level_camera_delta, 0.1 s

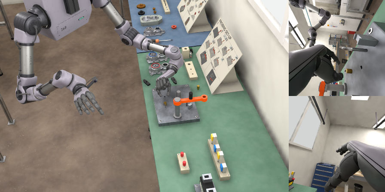R -257 948 1004, 59 44 -67, -7 -80 -59, 96, tips 15 -12 123, 26 105 124, 5 106 125, -16 106 122, -40 102 103. L 27 1250 1427, 9 62 -78, 88 33 35, 16, tips 15 -25 124, 22 -68 126, 5 -44 74, -11 -40 66, -27 -37 59. Base. Camera 1333, -5 66 75, 100 7 0

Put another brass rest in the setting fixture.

R500500500500500500500 L511499514515487514499t501500500i499500500m500500500r500500499l500500499
